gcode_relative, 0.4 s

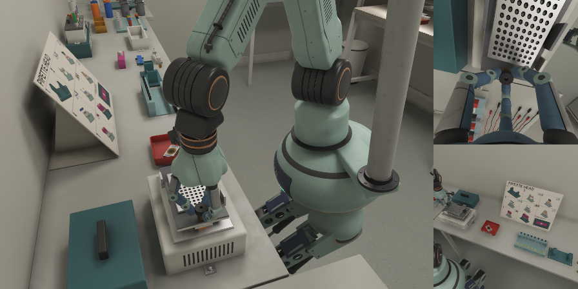R 309 292 132, 1 0 -100, -100 8 -1, 20, tips 0 -17 146, 17 9 146, -15 10 146. Base. Camera 343 715 587, -12 -80 -59, -99 15 0

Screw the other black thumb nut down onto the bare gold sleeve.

G91 G1 X0.1 Y-0.7 Z-0.3 A0.0 B0.0 C-48.1 S5.3
M100 (thumb) 0.0 2.9 -2.2
M100 (index) -4.7 -3.0 -2.5
M100 (middle) 2.9 -2.3 -3.1
